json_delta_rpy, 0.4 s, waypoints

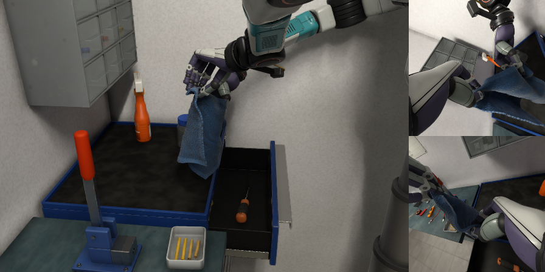R 423 290 360, -66 51 -55, 72 63 -28, 0, tips 14 40 123, 20 53 120, 4 51 125, -12 48 119, -28 50 106. L 408 364 452, 43 35 -83, -88 34 -32, 0, tips 16 -39 122, 19 -54 121, 5 -51 123, -13 -48 119, -28 -50 106. Camera -232 933 765, 66 -60 -45, -68 -73 -2

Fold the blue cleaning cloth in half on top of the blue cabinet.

{"right": {"position": {"x": 17.2, "y": -8.8, "z": 8.7}, "rotation": {"roll": -8.9, "pitch": -6.6, "yaw": 2.3}, "thumb": {"thumb_x": 3.2, "thumb_y": 21.7, "thumb_z": -9.8}, "index": {"index_x": -0.5, "index_y": -10.3, "index_z": -4.0}, "middle": {"middle_x": 0.5, "middle_y": -9.0, "middle_z": -4.3}, "ring": {"ring_x": 0.0, "ring_y": -0.1, "ring_z": 0.0}, "little": {"little_x": 0.1, "little_y": -0.1, "little_z": 0.2}}, "left": {"position": {"x": 1.4, "y": 3.4, "z": -15.0}, "rotation": {"roll": -4.8, "pitch": 3.2, "yaw": 12.9}, "thumb": {"thumb_x": 3.4, "thumb_y": -30.4, "thumb_z": -16.3}, "index": {"index_x": 1.0, "index_y": 17.7, "index_z": -7.4}, "middle": {"middle_x": 0.3, "middle_y": 9.6, "middle_z": -4.9}, "ring": {"ring_x": 0.1, "ring_y": -0.4, "ring_z": -0.2}, "little": {"little_x": -0.1, "little_y": 0.0, "little_z": 0.0}}}
